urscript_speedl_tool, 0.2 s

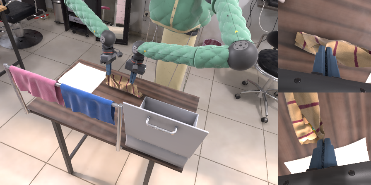R -108 775 960, 5 96 -28, -38 -24 -90, 2. L 34 784 909, -13 98 -17, -93 -7 36, 2. Camera 1653, 7 69 72, 100 -10 0

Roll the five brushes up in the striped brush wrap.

speedl(in_tool([-0.001, 0.000, 0.000, 0.00, 0.00, 0.00]), a=5) # right
rq_move(245) # right
speedl(in_tool([0.000, 0.001, 0.000, 0.00, 0.00, 0.00]), a=5) # left
rq_move(245) # left
